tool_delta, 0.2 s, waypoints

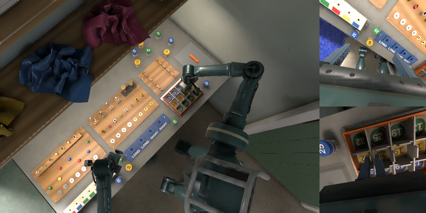R 168 1198 386, 12 99 -12, -71 0 -71, 13. L -213 1007 -47, 0 100 0, 38 0 93, 110. Base. Camera 1239, 0 97 23, 100 0 0

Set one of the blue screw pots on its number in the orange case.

R503499478500500501500 L500500500
